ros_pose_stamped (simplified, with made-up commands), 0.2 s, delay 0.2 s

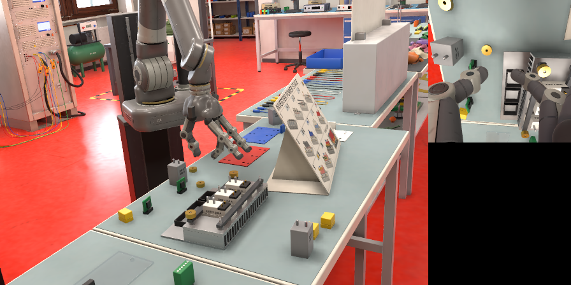R 448 17 127, 0 -1 -100, 79 61 -1, 36, tips 0 -31 176, 30 123 159, 0 28 178, -30 124 157. Base. Camera 1642 -448 606, -87 36 -34, 41 91 -8
pose: {position: {x: 0.4482, y: 0.0171, z: 0.1273}, orientation: {x: -0.443, y: -0.896, z: 0.004, w: 0.000}}
gripper: {position: 0.0360}
thumb: {thumb_x: 0.0000, thumb_y: -0.0309, thumb_z: 0.1761}
index: {index_x: 0.0303, index_y: 0.1228, index_z: 0.1587}
middle: {middle_x: 0.0000, middle_y: 0.0284, middle_z: 0.1778}
ring: {ring_x: -0.0303, ring_y: 0.1243, ring_z: 0.1573}
base: {forward: 0.0000, left: 0.0000, turn_left: 0.000}

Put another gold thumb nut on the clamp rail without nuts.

pose: {position: {x: 0.4321, y: 0.0094, z: 0.1141}, orientation: {x: -0.102, y: -0.995, z: 0.004, w: 0.003}}
gripper: {position: 0.0358}
thumb: {thumb_x: 0.0000, thumb_y: -0.0307, thumb_z: 0.1760}
index: {index_x: 0.0303, index_y: 0.1253, index_z: 0.1563}
middle: {middle_x: 0.0000, middle_y: 0.0285, middle_z: 0.1778}
ring: {ring_x: -0.0303, ring_y: 0.1246, ring_z: 0.1571}
